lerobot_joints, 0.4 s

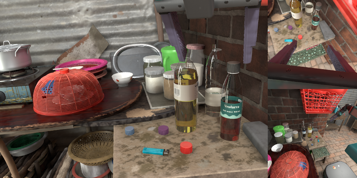R joints 10 100 10 37 -86 112, 648 58 981, 31 55 -77, 87 -50 0, 98. Torso joints 573. Camera 496 -339 1067, 2 94 -33, 100 -5 -9
{"j1.pos": 9.9, "j2.pos": 100.4, "j3.pos": 10.3, "j4.pos": 36.7, "j5.pos": -86.0, "j6.pos": 112.1, "grip.pos": 77, "t1.pos": 572.7}

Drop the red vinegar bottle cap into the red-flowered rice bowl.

{"j1.pos": 0.9, "j2.pos": 93.0, "j3.pos": 8.2, "j4.pos": 30.7, "j5.pos": -73.7, "j6.pos": 121.0, "grip.pos": 66, "t1.pos": 572.7}
